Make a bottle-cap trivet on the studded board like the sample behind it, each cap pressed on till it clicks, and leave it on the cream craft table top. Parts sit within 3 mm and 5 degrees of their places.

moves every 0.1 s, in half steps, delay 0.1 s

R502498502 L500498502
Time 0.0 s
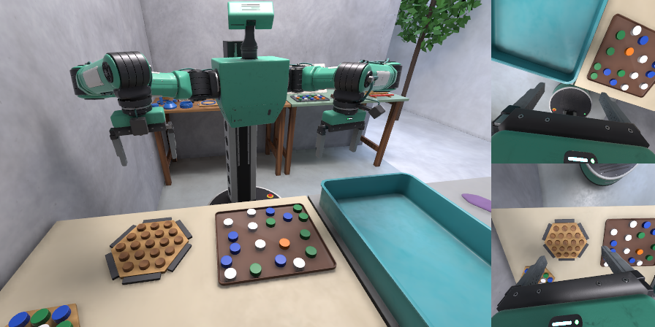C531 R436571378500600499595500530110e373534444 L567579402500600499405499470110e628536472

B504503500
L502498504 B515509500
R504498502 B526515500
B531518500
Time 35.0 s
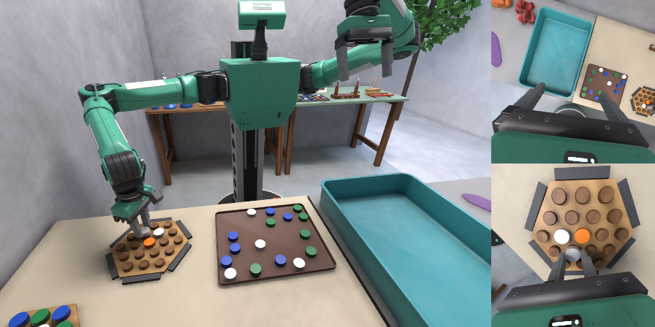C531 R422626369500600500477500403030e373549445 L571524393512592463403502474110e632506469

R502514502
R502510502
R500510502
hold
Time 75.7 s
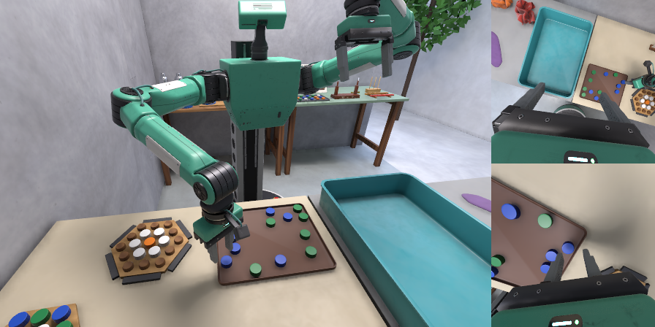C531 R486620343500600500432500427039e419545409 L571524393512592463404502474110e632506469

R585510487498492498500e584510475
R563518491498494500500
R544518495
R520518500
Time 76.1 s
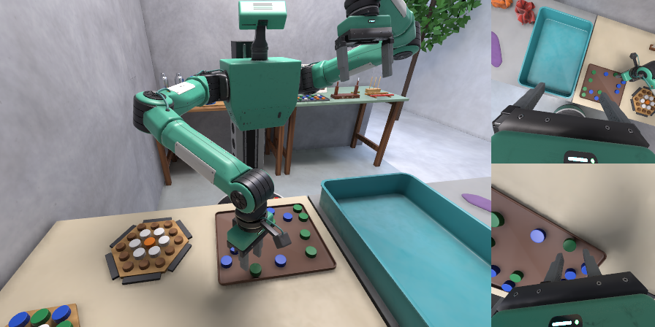C531 R502623340500600500435500424039e435546403 L571524393512592463403502474110e632506469

R506512501
hold
R500500502
hold
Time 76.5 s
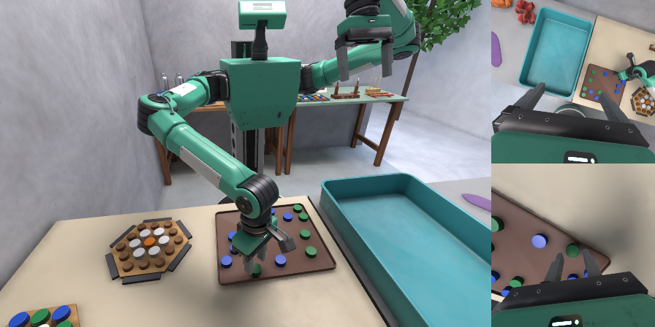C531 R503626340500600500435500424039e438548403 L571524393512592463403502474110e632506469

hold
R502506502
R502514502
R500518504
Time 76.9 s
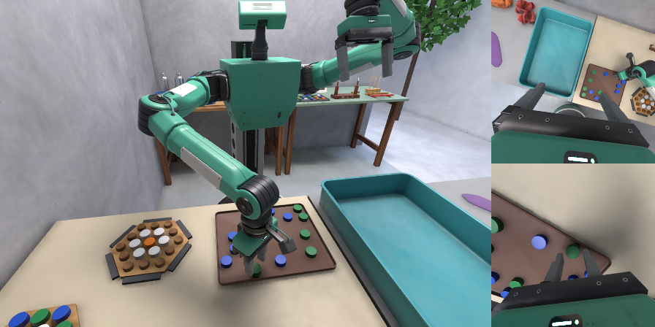C531 R504627340500600500435500424039e438549403 L571524393512592463403502474110e632506469

R500514502
R500506502
hold
R500498502500500500461
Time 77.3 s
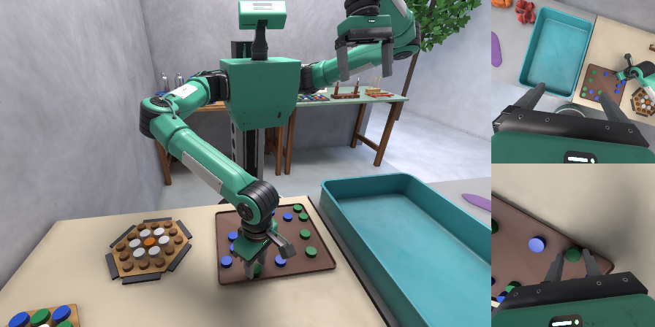C531 R504630340500600500435500424039e439550403 L571524393512592463403502474110e632506469

hold
hold
hold
R500496502
R496482502
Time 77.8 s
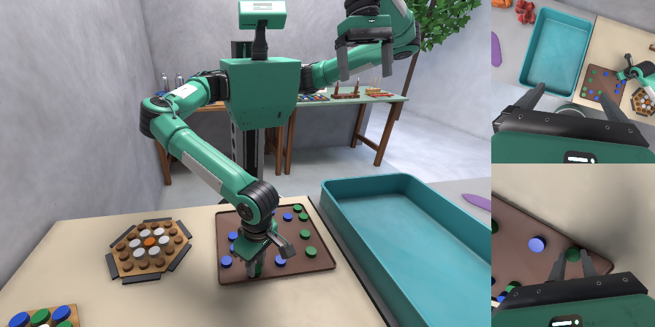C531 R504630340500600500435500424030e439550403 L571524393512592463403502474110e632506469

R488466505
R465454512500498500500
R440456519500494500500
R422468520500492500500
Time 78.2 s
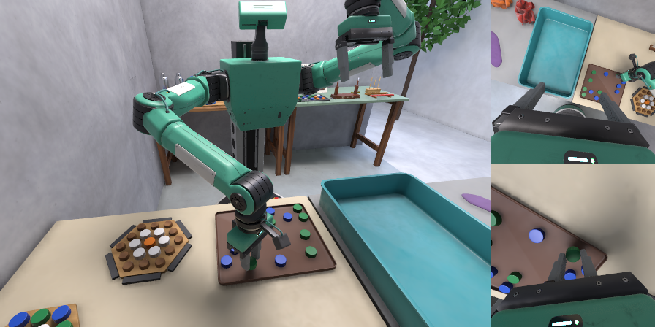C531 R499623341500600500436500423030e435547404 L571524393512592463403502474110e632506469

R414480523500492500500
R412492523502492500500
R414494523502492500500
R414496523500492500500e437494529
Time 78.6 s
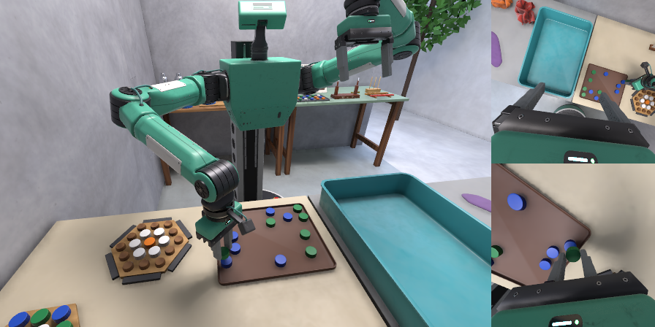C531 R481620346500600500441500419030e418545409 L571524393512592463403502474110e632506469

R414498525500492500500
R414498525500492500500
R414498523500492500500
R416502523500492500500
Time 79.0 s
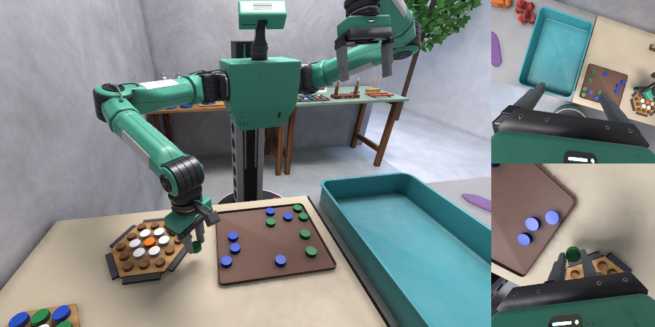C531 R462620351501600499446500416030e403544417 L571524393512592463403502474110e632506469

R420506523502492500500
R436508519
R455510513500498502500
R477512509
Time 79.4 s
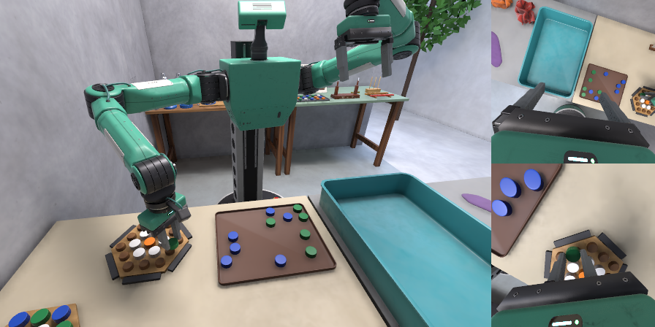C531 R447622355501600500450501414030e391545425 L571524393512592463403502474110e632506469

R492510505
R498504502
R500500502
hold
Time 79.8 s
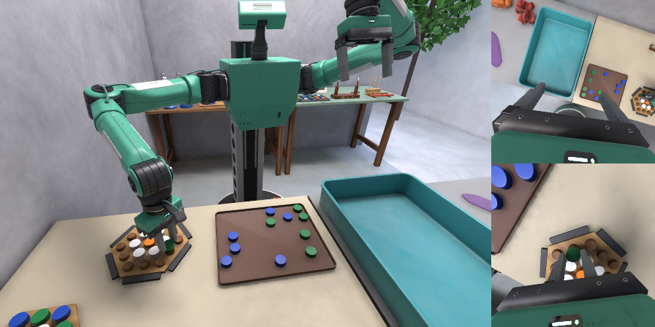C531 R445624355500600500450500413030e390546427 L571524393512592463403502474110e632506469

hold
R500504502
R500510502
R500514502
R502516502
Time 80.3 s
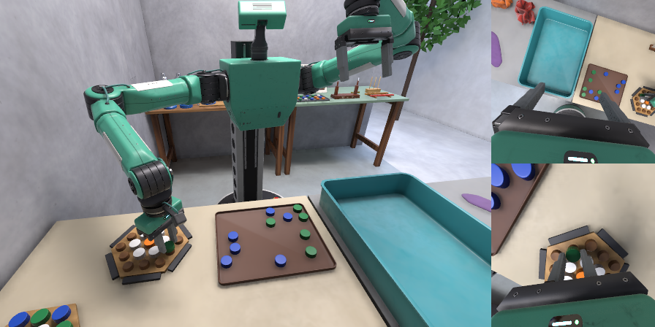C531 R445626355500600500450500414030e390547427 L571524393512592463403502474110e632506469

R502516502
R502514502
R500510502
R500512502e509496493
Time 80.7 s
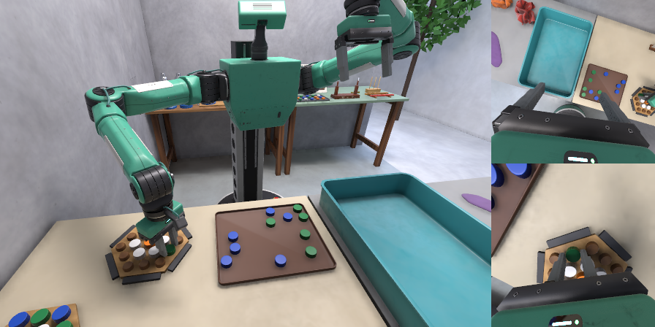C531 R445628355500600500450500414030e390548426 L571524393512592463403502474110e632506469

Re507500493
hold
hold
hold
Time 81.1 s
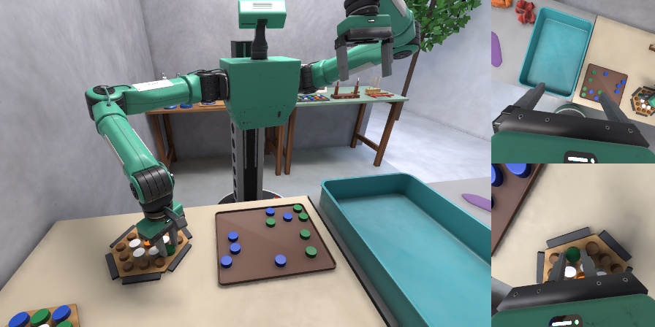C531 R445629355500600500450500414030e391547426 L571524393512592463403502474110e632506468

R500500504
R500492504
R502490504
hold
hold
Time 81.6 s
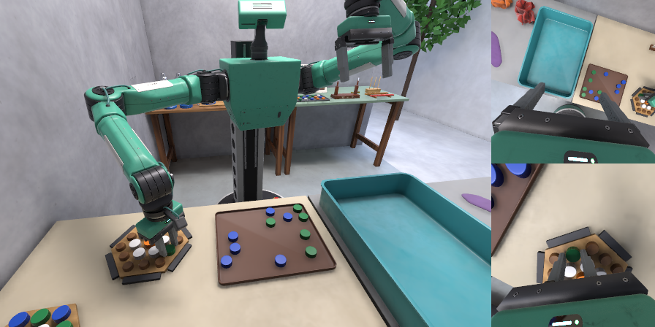C531 R445628355500600500450500414030e390547426 L571524392512592463404502474110e632506469

R500494502
hold
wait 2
R500500502
R502504502500500500510
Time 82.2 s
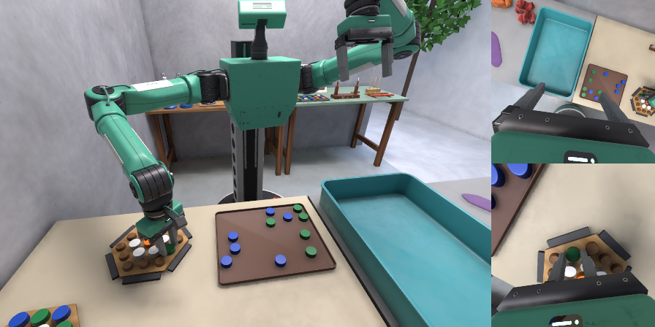C531 R445628355500600500450500414030e390547426 L571524393512592463404502474110e632506469

R502502504500500500505
R502496504
R505482506
R515468506500500500504
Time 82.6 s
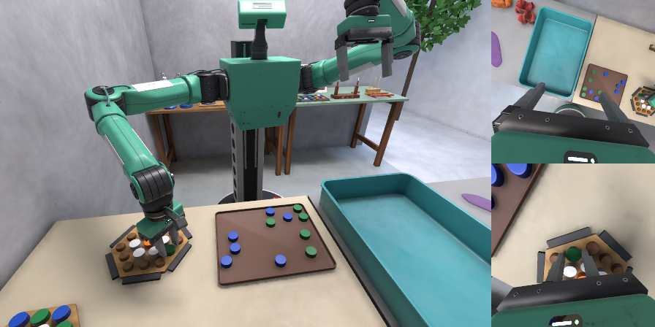C531 R445628355500600500450500414035e390547426 L571524393512592463403502474110e632506469

R540462516
R565464527
R584474533e530486477
R594482536e539488470
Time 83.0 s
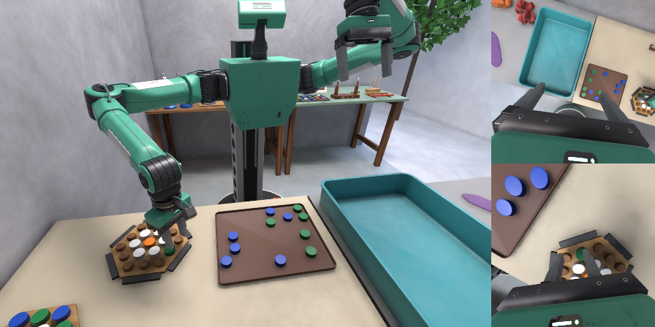C531 R452622358500600500450500414039e391545425 L571524393512592463403502474110e632506469

R597490538e545492467
R597494540e547496467
R597496538e551498466
R597496538e560494463
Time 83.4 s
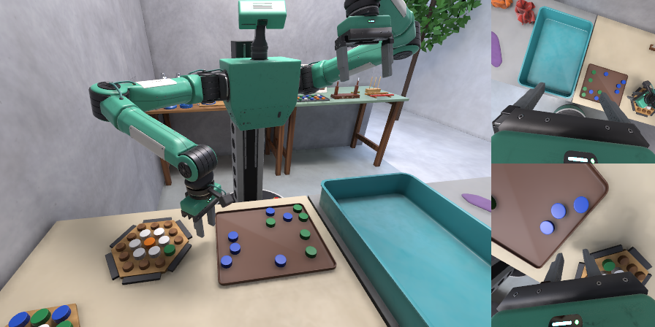C531 R472620365500600500450500414039e400543419 L571524393512592463403502474110e632506469

R595500538
R597498540
R595500538
R595502538
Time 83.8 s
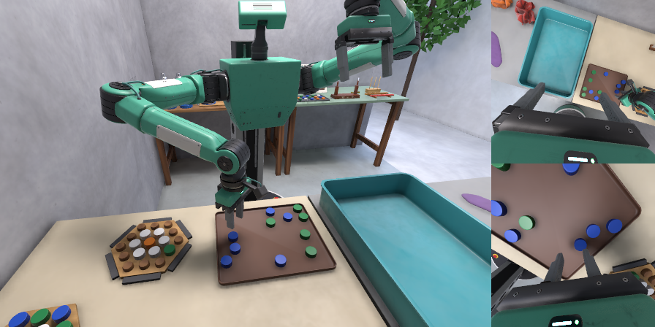C531 R493620372500600500450500414039e412542412 L571524393512592463403502474110e632506469

R590508537
R580512532e568502477
R561516524e556504482
R540518516
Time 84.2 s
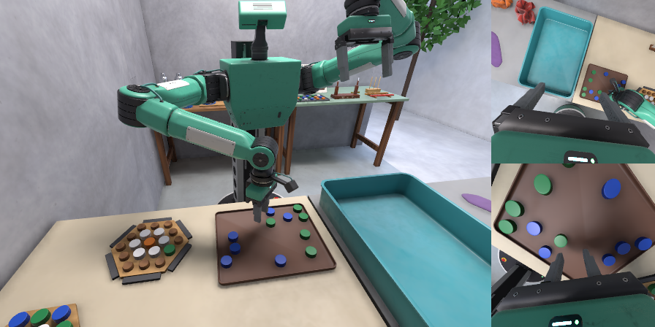C531 R512622379500600500450500414039e426543406 L571524393512592463403502474110e632506469

R519516510
R507514505
R500506502
hold
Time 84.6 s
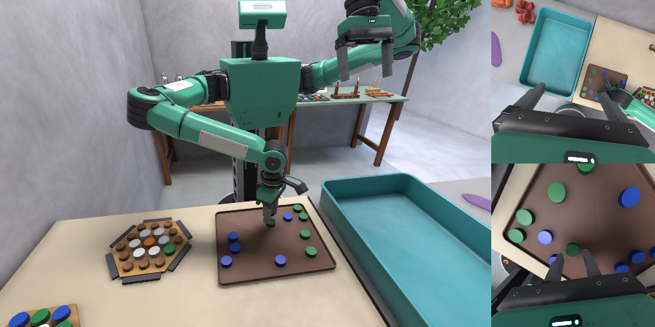C531 R517625381500600500450500414039e431544405 L571524393512592463403502474110e632506469

hold
hold
R502506502
R504514502
R504518502
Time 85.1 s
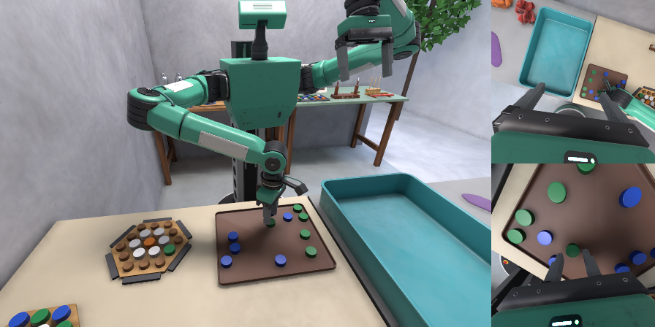C531 R517626381500600500450500414039e431545404 L571524393512592463403502474110e632506469

R502514502
R500508502
hold
hold
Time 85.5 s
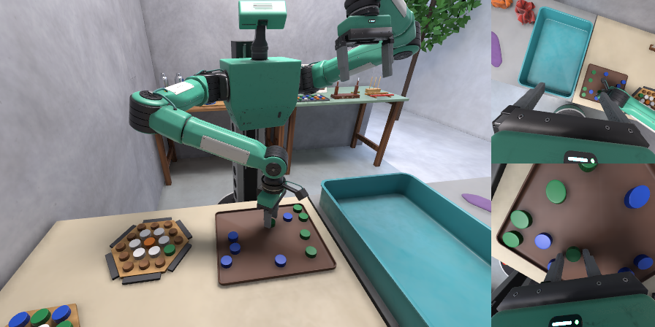C531 R518630381500600500450500414039e432547404 L571524393512592463403502474110e632506469

R500498502500500500461
hold
hold
hold
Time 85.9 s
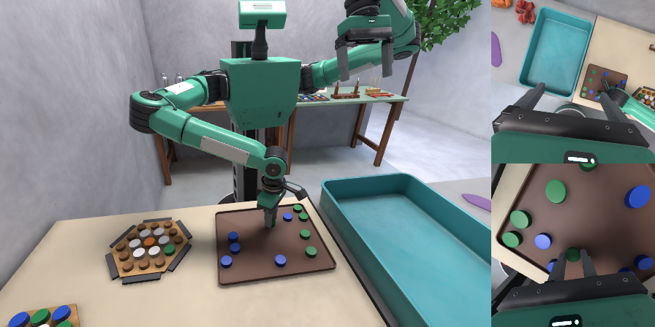C531 R518630381500600500450500414030e432547404 L571524393512592463403502474110e632506469

R498496502
R494482501
R486466499
R461460496
R433464493
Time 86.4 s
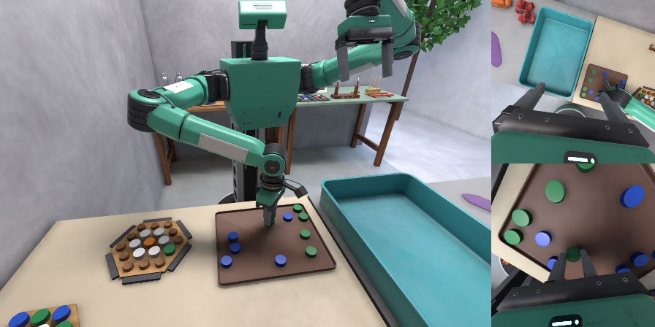C531 R517626381500600500450500414030e430545405 L571524393512592463403502474110e632506469

R406472490
R394480489
R390488488e416494539
R392490485e420494543
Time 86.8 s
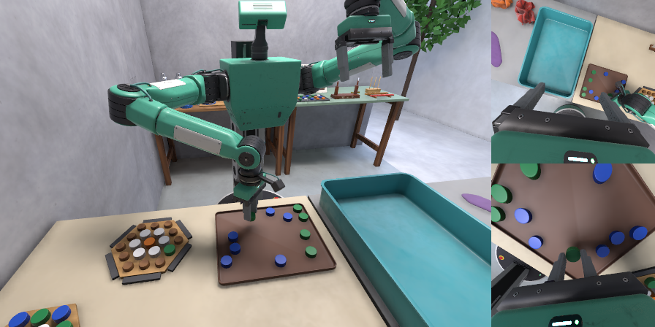C531 R499621379501600500450500414030e414543411 L571524393512592463403502474110e632506469

R392494485e426498544
R392496487
R392496487
R390498488
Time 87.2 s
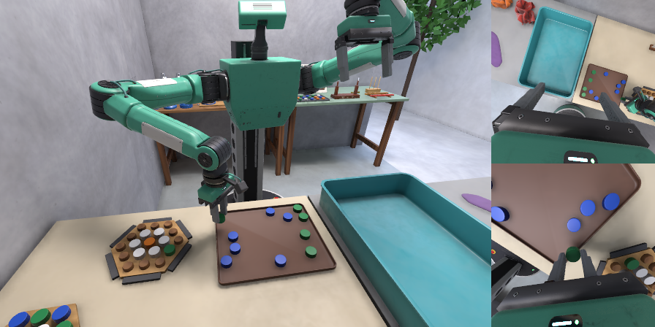C531 R476620376501600500450500414030e397542421 L571524393512592463403502474110e632506469

R392498487
R392498485
R392498485e455506547
R392498487e459502547
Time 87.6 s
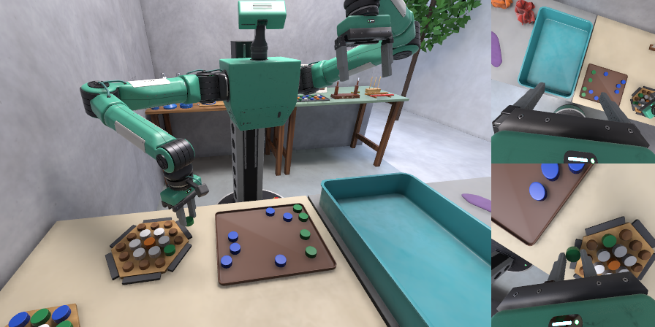C531 R452620373501600500450500414030e383545433 L571524393512592463403502474110e632506469

R392500487e463502546
R394502487
R400502487
R412504489
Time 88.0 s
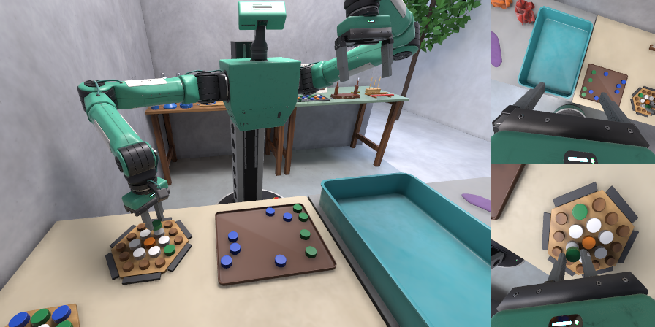C531 R429620370501600500450501414030e375546443 L571524393512592463403502474110e632507469

R433508493
R453508495
R476508499
R490508501
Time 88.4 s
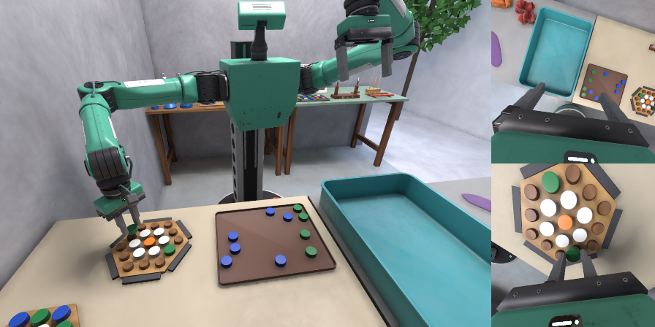C531 R414622368500600500450501414030e371547448 L571524393512592463403502474110e632506469

hold
hold
hold
R502504502
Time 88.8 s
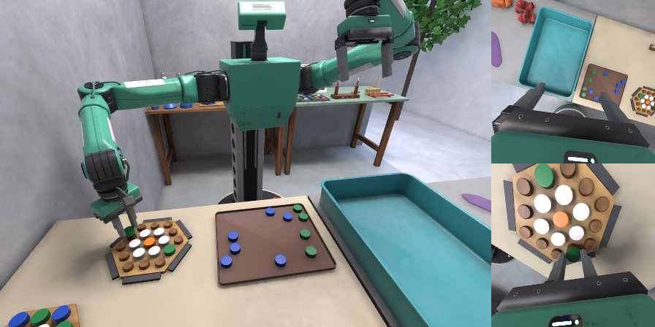C531 R412624368500600500450500414030e371548449 L571524393512592463403502474110e632506469

R502512502498500500500
R502518502
R502518502
R500516502
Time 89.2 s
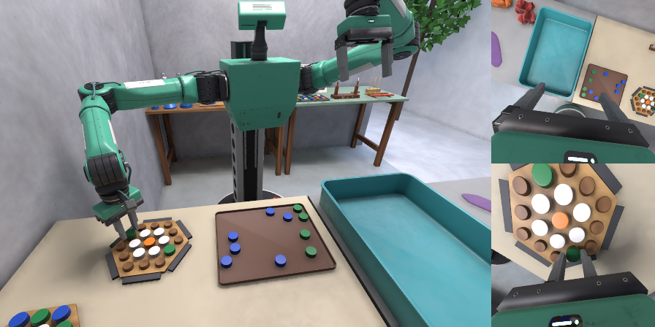C531 R412627368500600500450500414030e371548448 L571524393512592463403502474110e632506469

R500514502
R500510502
R500512502
hold
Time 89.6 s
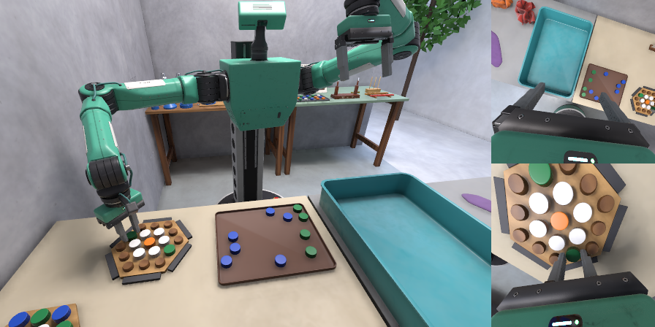C531 R412629368500600499450500414030e372549448 L571524393512592463403502474110e632506469

hold
R500500502
R500492502
R500490502
hold
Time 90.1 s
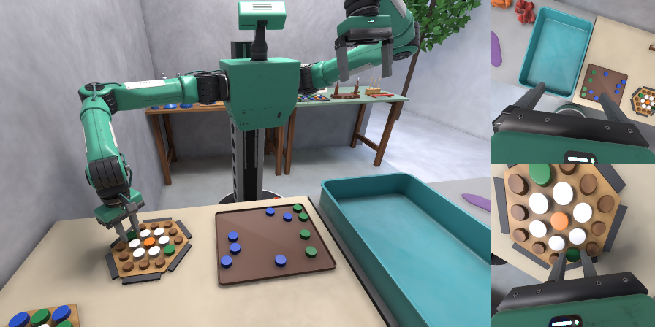C531 R412629368500600500450500414030e372549448 L571524393512592463403502474110e631507469

hold
hold
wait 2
R500498502
R502502502500500500510
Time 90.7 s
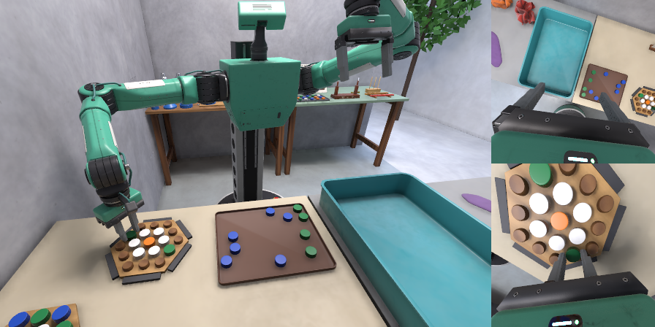C531 R412628368500600500450500414030e371549448 L571524393512592463403502474110e632506469

R502502502500500500505
R502498502
R506484503
R519468504500500500504e505486493
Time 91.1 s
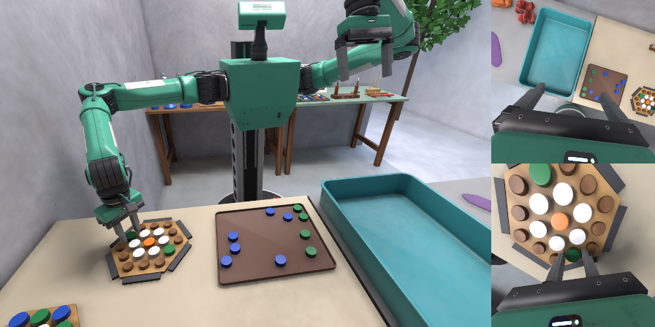C531 R412629367500600500450500414035e372549448 L571524393512592463403502474110e632506469

R547464503500504500500
R575468502500508500500
R595478504500508500500
R605484505500508500500
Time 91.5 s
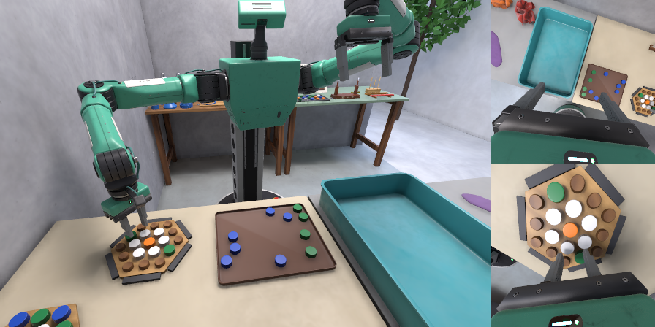C531 R421623368500600500447500415039e374546445 L571524393512592463404502474110e632506469

R609488506500510500500
R611490504500510500500
R611492504500510500500e560486437
R611496504500510500500
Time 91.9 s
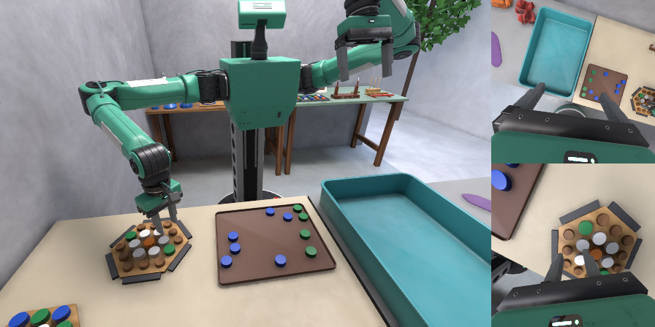C531 R444620368500600500442500419039e382545434 L571524393512592463403502474110e632506469

R611496504500508500500
R611498504500508500500
R611496504500510500500
R611496504500510500500e579492447
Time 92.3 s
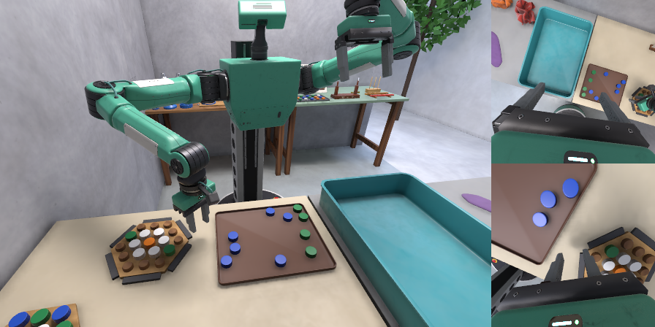C531 R467620368500600500436500423039e395543422 L571524393512592463403502474110e632506469

R611498504500510498500e581492451
R611498504498508498500
R611498504498508500500
R609498504500510500500
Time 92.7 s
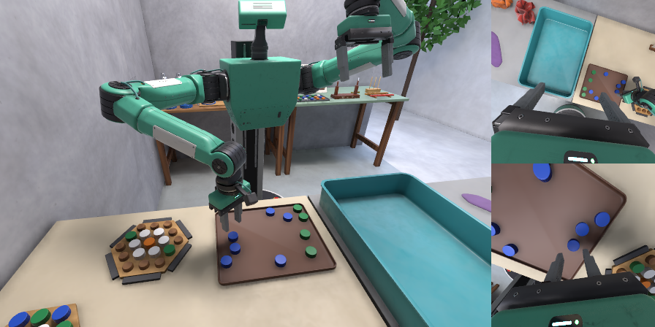C531 R491620368500600500431500428039e412542412 L571524393512592463404502474110e632506469

R611500504500510500500
R611500504500508500500
R611502504500508500500e606504475
R609504504498510498500
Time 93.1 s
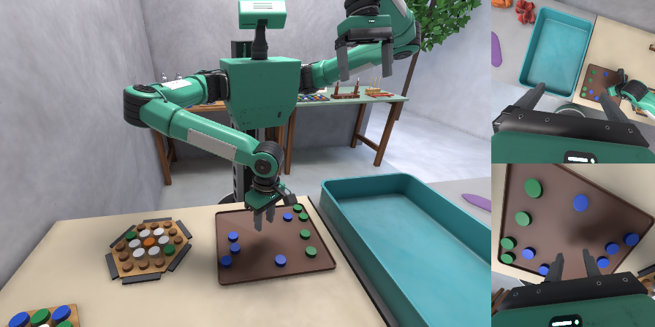C531 R514620368500600500426500432039e431543404 L571524393512592463404502474110e632506469

R599506504498510498500
R589510505500508500500
R567514503500506500500
R547518503
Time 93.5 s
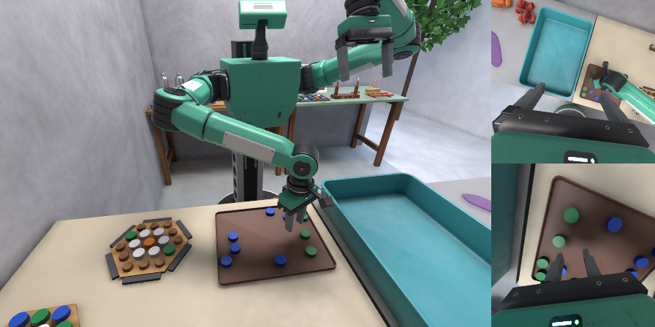C531 R535622369500600500422500437039e451544401 L571524393512592463404502474110e632506469

R522516502
R506510501
hold
R498500502
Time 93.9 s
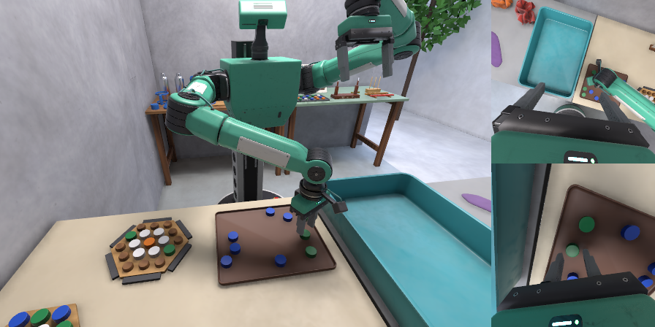C531 R542625369500600500421500439039e458547401 L571524393512592463403502474110e632506469

hold
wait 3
R498500500
hold
hold
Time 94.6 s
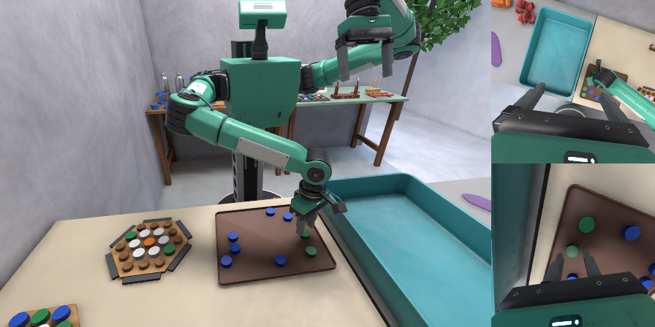C531 R542626368500600500421500438039e458547401 L571524393512592463403502474110e632506469

R498498502
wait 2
R502506504
R502516504
R502518504
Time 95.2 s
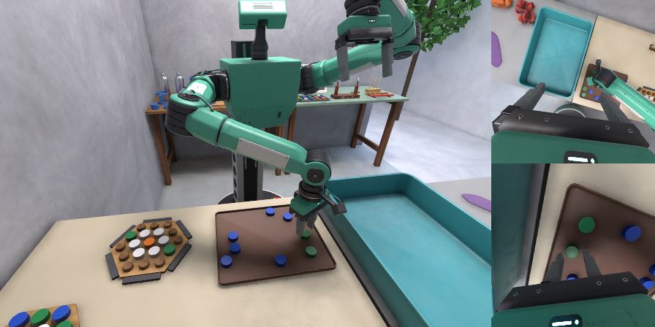C531 R542627369500600500421500438039e458547401 L571524393512592463403502474110e632506469

R500514502
hold
R498502502
R500498502498500500462
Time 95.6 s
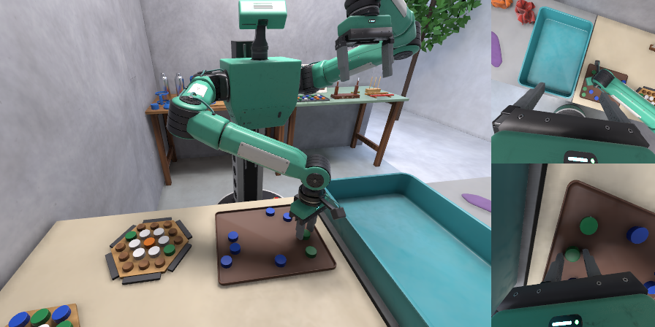C531 R542630369500600500421500438039e458549401 L571524393512592463403502474110e632506469

hold
hold
hold
R498496502
R494482503
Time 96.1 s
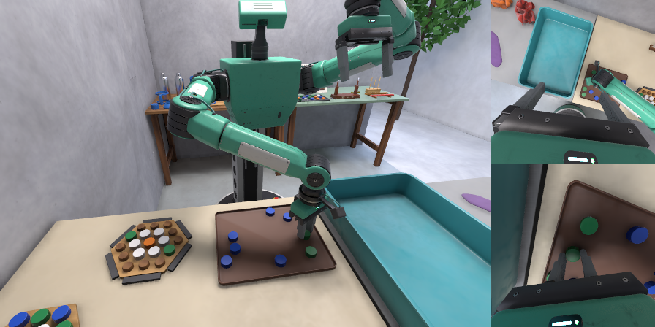C531 R542630369500600499421499438030e459549401 L571524393512592463403502474110e632506469

R484466502
R458460504500504500500
R430466507502508500500
R406474508502510500500
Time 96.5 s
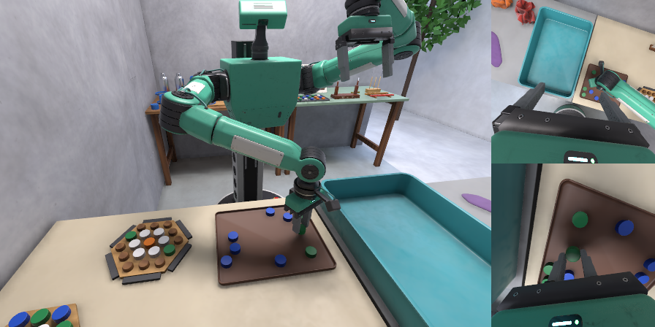C531 R536624369500600499420499440030e454546401 L571524393512592463403502474110e632506469

R394480509500510500500e407482512
R391488512500510500500e403484518
R393490511500510500500e404488524
R390496510502510500500
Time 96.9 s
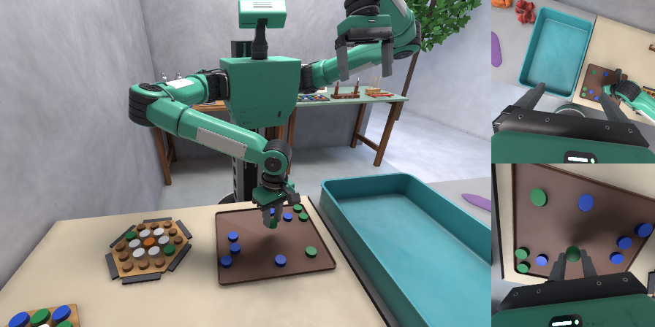C531 R514620371501600499416500446030e433542404 L571524393512592463403502474110e632506469

R390492508500510500500
R392496509500510502500
R393498511500510502500
R393498511502510502500
